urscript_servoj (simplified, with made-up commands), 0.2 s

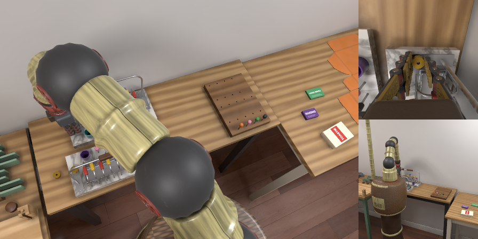R joints -30 43 34 71 -5 29 -67, 603 315 28, 6 -1 -100, 98 18 6, 24. Torso joints 412. Base. Camera 85 142 1005, 40 -22 -89, -30 -95 10
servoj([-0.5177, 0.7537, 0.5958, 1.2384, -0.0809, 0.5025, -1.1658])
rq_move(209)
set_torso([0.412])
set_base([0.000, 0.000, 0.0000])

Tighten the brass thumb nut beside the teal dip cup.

servoj([-0.5171, 0.7478, 0.5979, 1.2403, -0.0736, 0.5063, -1.0536])
rq_move(227)
